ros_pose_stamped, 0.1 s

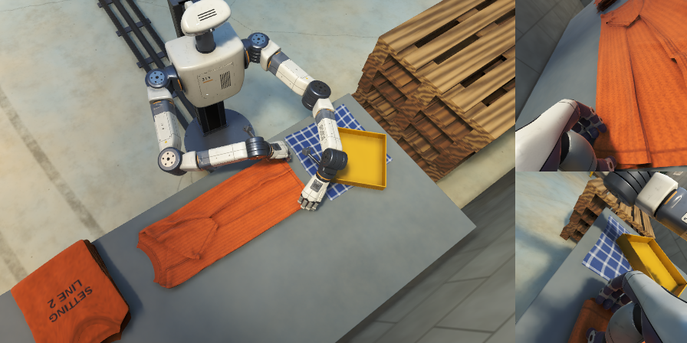R 508 86 823, 0 1 -100, -4 100 1, 36, tips 15 21 124, 21 72 125, 4 72 125, -13 73 122, -27 75 109. L 723 111 821, 0 0 -100, -46 89 0, 36, tips 15 -22 125, 21 -72 125, 4 -73 125, -12 -73 122, -28 -75 109. Base. Camera 991 -267 2006, -35 20 -91, 45 89 2
right_pose: {position: {x: 0.5081, y: 0.0862, z: 0.8231}, orientation: {x: -0.021, y: 1.000, z: 0.003, w: 0.000}}
right_gripper: {position: 0.0363}
right_thumb: {thumb_x: 0.0153, thumb_y: 0.0211, thumb_z: 0.1240}
right_index: {index_x: 0.0209, index_y: 0.0723, index_z: 0.1251}
right_middle: {middle_x: 0.0039, middle_y: 0.0724, middle_z: 0.1251}
right_ring: {ring_x: -0.0126, ring_y: 0.0729, ring_z: 0.1218}
right_little: {little_x: -0.0275, little_y: 0.0749, little_z: 0.1093}
left_pose: {position: {x: 0.7230, y: 0.1106, z: 0.8208}, orientation: {x: 0.238, y: -0.971, z: 0.000, w: 0.002}}
left_gripper: {position: 0.0358}
left_thumb: {thumb_x: 0.0151, thumb_y: -0.0216, thumb_z: 0.1247}
left_index: {index_x: 0.0213, index_y: -0.0721, index_z: 0.1252}
left_middle: {middle_x: 0.0035, middle_y: -0.0726, middle_z: 0.1248}
left_ring: {ring_x: -0.0123, ring_y: -0.0730, ring_z: 0.1218}
left_little: {little_x: -0.0278, little_y: -0.0750, little_z: 0.1093}
base: {forward: 0.0000, left: 0.0000, turn_left: 0.000}

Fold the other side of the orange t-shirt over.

right_pose: {position: {x: 0.5081, y: 0.0862, z: 0.8195}, orientation: {x: -0.021, y: 1.000, z: 0.003, w: 0.001}}
right_gripper: {position: 0.0365}
right_thumb: {thumb_x: 0.0154, thumb_y: 0.0208, thumb_z: 0.1240}
right_index: {index_x: 0.0209, index_y: 0.0723, index_z: 0.1248}
right_middle: {middle_x: 0.0039, middle_y: 0.0727, middle_z: 0.1249}
right_ring: {ring_x: -0.0126, ring_y: 0.0728, ring_z: 0.1219}
right_little: {little_x: -0.0274, little_y: 0.0747, little_z: 0.1093}
left_pose: {position: {x: 0.7230, y: 0.1107, z: 0.8178}, orientation: {x: 0.238, y: -0.971, z: 0.000, w: 0.002}}
left_gripper: {position: 0.0361}
left_thumb: {thumb_x: 0.0153, thumb_y: -0.0213, thumb_z: 0.1239}
left_index: {index_x: 0.0212, index_y: -0.0727, index_z: 0.1250}
left_middle: {middle_x: 0.0035, middle_y: -0.0727, middle_z: 0.1249}
left_ring: {ring_x: -0.0124, ring_y: -0.0729, ring_z: 0.1218}
left_little: {little_x: -0.0276, little_y: -0.0744, little_z: 0.1093}
